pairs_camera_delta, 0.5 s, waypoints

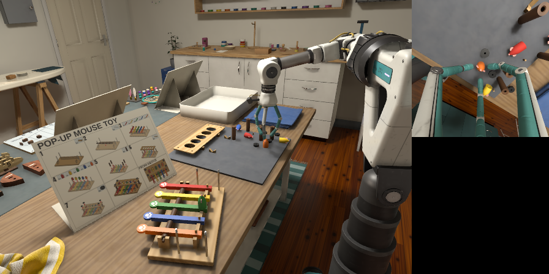R 275 -11 1232, 4 90 43, 39 -41 82, 40, tips 0 -26 199, 23 13 199, -23 13 199. Base. Camera 612, -4 -90 -44

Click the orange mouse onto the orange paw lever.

position x=+3 y=+22 z=+11 rotation rx=-0.4 ry=-15.2 rz=-7.3 grip=-1 thumb thumb_x=+0 thumb_y=+0 thumb_z=+0 index index_x=+0 index_y=+0 index_z=+0 middle middle_x=+0 middle_y=+0 middle_z=+0 | base forward=+0 left=+0 turn_left=+0.0
